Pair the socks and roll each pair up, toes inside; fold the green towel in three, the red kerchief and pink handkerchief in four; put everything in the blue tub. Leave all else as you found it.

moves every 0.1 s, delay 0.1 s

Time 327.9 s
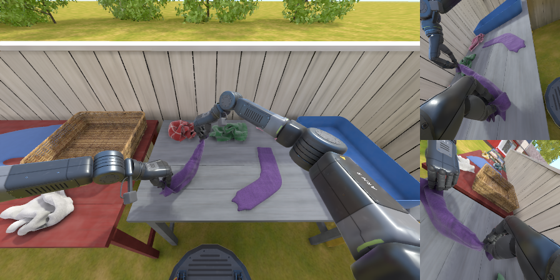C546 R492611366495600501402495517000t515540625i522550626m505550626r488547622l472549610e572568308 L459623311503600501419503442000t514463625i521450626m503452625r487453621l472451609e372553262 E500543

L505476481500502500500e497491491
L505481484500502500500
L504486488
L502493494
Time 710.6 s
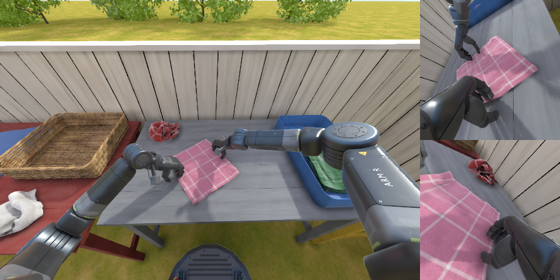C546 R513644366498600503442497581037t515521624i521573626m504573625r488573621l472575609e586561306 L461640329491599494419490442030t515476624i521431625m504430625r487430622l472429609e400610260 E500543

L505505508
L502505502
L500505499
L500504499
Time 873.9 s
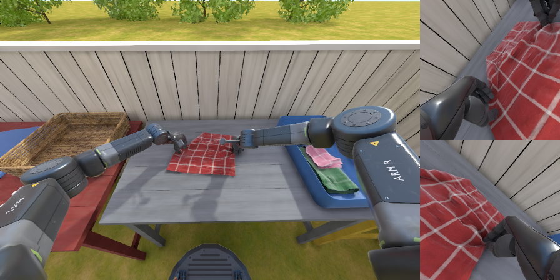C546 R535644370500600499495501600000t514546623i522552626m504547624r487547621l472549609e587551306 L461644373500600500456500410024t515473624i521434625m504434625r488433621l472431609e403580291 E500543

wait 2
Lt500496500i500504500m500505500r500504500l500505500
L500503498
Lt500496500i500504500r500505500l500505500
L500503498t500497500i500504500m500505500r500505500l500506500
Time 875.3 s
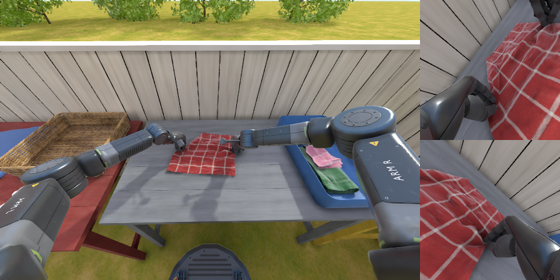C546 R535644370500600499495501600000t514546623i522552626m504547624r487547621l472549609e587551306 L462644374501600500456500410000t515462624i521446626m504449625r487448622l472449610e403580291 E500543

Lt500495500r500504500
Lt499495500
Lt499494500
Lt500493499
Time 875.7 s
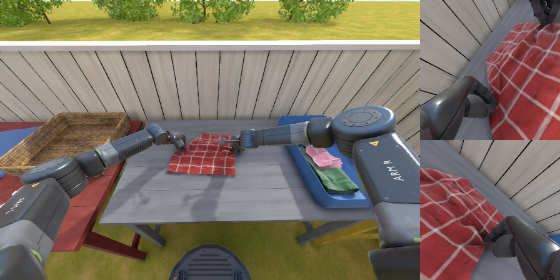C546 R535644370500600499495501600000t514546623i522552626m504547624r487547621l472549609e587551306 L462644374500600500456500410000t515460625i521450625m504453626r487453622l473451610e403580291 E500543

Lt501491497i499504499m500503499
Lt502478490i498512495m500506496
Lt504467482i498519491m501509494
Lt505465480i498520490m501510494
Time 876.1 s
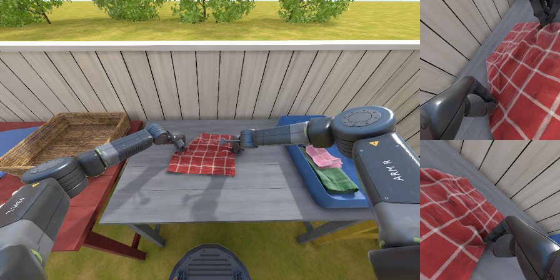C546 R535644371500600499495501600000t514546623i522552626m504547624r487547621l472549609e587551306 L462644374500600499456500410000t514456624i520449626m503454625r487453622l473451610e403580291 E500543

Lt506467481m502509495
Lt505469482
hold
R500501498 L501500498t505470483
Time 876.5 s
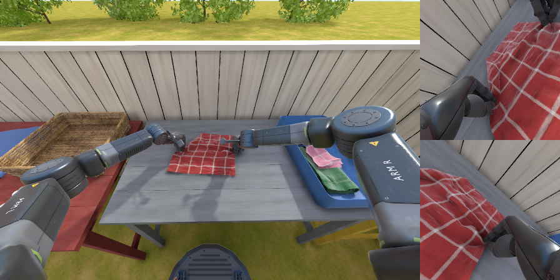C546 R535644370500600499495501600000t514546623i522552626m504547624r487547621l472549609e588551306 L461644374500600500456500410000t514453623i522449626m503454625r487453622l473451610e403580291 E500543

R500499499e504504498 L501498498
R500496499e505505498 L501495498
R501493499e507504497 L501492499
R500490498e503499499 L501489499
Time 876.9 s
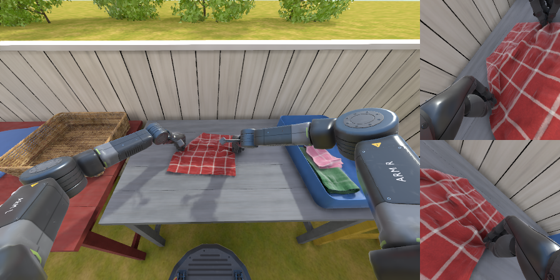C546 R535643370501600499495501600000t514546623i522553626m504547624r487547621l472549609e589551305 L462643373500600499456499410000t514452623i522449626m503455625r487453622l473451610e403579291 E500543

R500490498 L501489499
R499489499 L501489499
R499491499 L501491499
R499493500 L502493499
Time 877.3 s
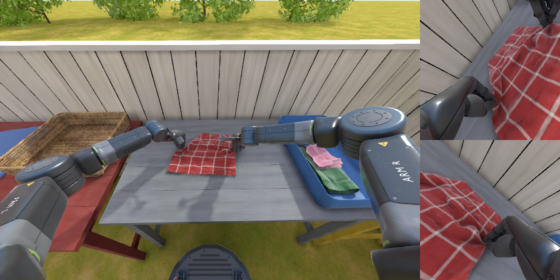C546 R534639370500600499495501600000t514546623i522553626m504547624r487547621l472549609e590550304 L462639373500600499456499410000t514452623i522449626m503455625r487453622l473451610e402578291 E500543

Lt501502501i498502499m501496500r500496500l500496500
L501499499t501504501i499500500m501495501
hold
Lt500499499i500504499m500498501
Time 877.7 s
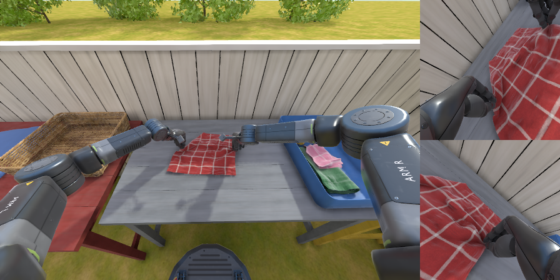C546 R534638370500600499495501600000t514546623i522553626m504547624r487547621l472549609e590549304 L462638373500600499456499410000t515455624i522446627m504452625r487450622l473447609e402577291 E500543

L500499499t499500499i500504499
hold
Lm500498500
Lt499498499m500499500
hold
L500498499t500499500i500499500m500498501r500498500l499499500
R501498499 L500495499500499500500t500510501i501490502m499489502r500491501l498490501
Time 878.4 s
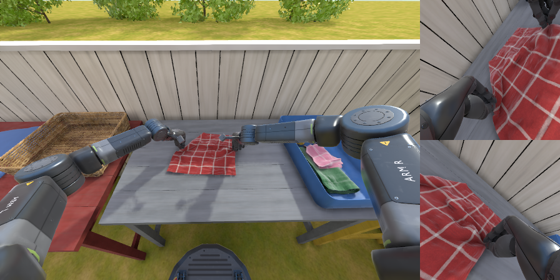C546 R534638370500600499495501600000t514546623i522553626m504547624r487547621l472549609e590549304 L462638373500600499456499410000t514456623i522448626m504451625r487449622l473447610e402577291 E500543

R502497498 L501491499500497500500t499522501i502481501m499475503r500480501l499485501
R503495498 L502488499500496501500t500525500i501475501m500477500r500478500l500482500
R504495498501500501500 L503487499500496501500t500518500i499483499m501486499l501489499
R507495497 L504488499501495500500i498491498m501494498l501490499
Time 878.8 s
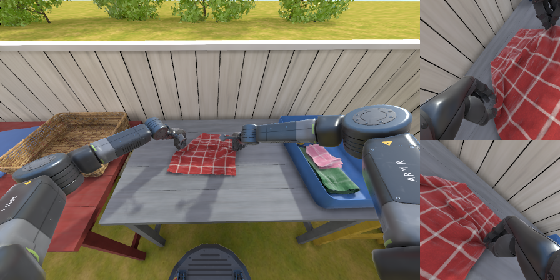C546 R535637370500600499495501600000t514546623i522553626m504547624r487547621l472549609e591549304 L462635373500600499460499409028t514474624i524433628m503430627r487432623l471433610e402576291 E500543

R510496496 L505491498501495500500
R512496496 L506494498500495500500
R513497496 L508495498500496500500t501499500i499500499l500498500
R513498496 L508496498500496500500
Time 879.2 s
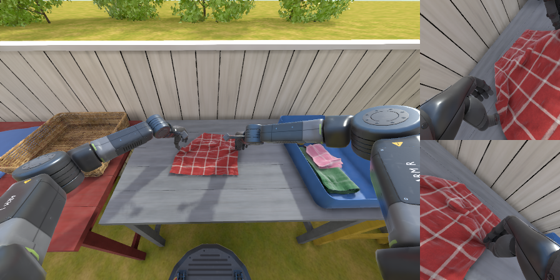C546 R538636369500600500495500600000t514546623i522553626m504547624r487547621l472549609e595548302 L464632373500600500466500406044t514483624i522424626m504424625r487425622l472423610e402576292 E500543

R512498496 L507497498500497500500
R513498496 L507498498500497500500
R513498495 L507498497500497500500
R513499495 L508498497500497500500
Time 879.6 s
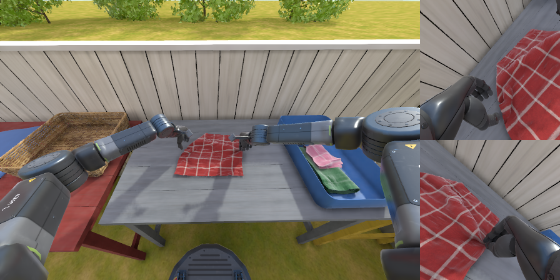C546 R544636367500600500495500600000t514546623i522553626m504547624r487547621l472549609e599548300 L467631372500600500471499404043t515482624i521424625m504424625r487425622l472422610e404576293 E500543

R512499495 L507499498500497501500
R513499496e511504493 L507499498
R513499495e512505492 L507499498500498500500
R513499495e510503493 L507499497500498500500
